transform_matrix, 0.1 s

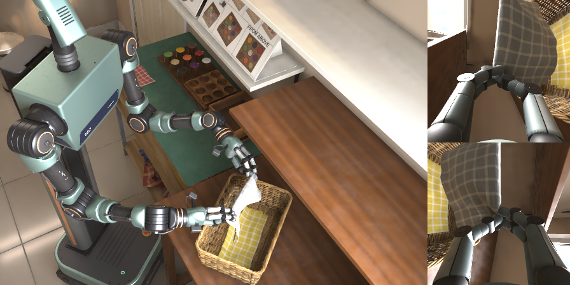R 634 -94 258, 81 53 -25, 29 0 96, 0, tips 0 -2 140, 12 8 145, -12 9 145. L 633 96 258, 81 -53 -25, -29 0 -96, 0, tips 0 1 141, 12 1 142, -12 -9 146. Base. Camera 848 -814 1484, -24 61 -76, 92 39 3
right matrix: -0.511 0.291 0.809 0.634 0.845 -0.001 0.534 -0.094 0.156 0.957 -0.245 0.258; gripper: 0.000; thumb: 0.000 -0.002 0.140; index: 0.012 0.008 0.145; middle: -0.012 0.009 0.145
left matrix: -0.504 -0.294 0.812 0.633 -0.849 -0.003 -0.529 0.096 0.158 -0.956 -0.248 0.258; gripper: 0.000; thumb: 0.000 0.001 0.141; index: 0.012 0.001 0.142; middle: -0.012 -0.009 0.146
base: 0.000 0.000 0.000

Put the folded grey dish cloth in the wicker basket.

right matrix: -0.477 0.314 0.821 0.660 0.865 0.000 0.502 -0.094 0.157 0.949 -0.272 0.251; thumb: 0.000 0.016 0.129; index: 0.012 -0.012 0.134; middle: -0.012 -0.012 0.134
left matrix: -0.464 -0.310 0.830 0.658 -0.872 -0.006 -0.490 0.097 0.157 -0.951 -0.268 0.250; thumb: 0.000 -0.019 0.128; index: 0.012 0.013 0.135; middle: -0.012 0.014 0.133
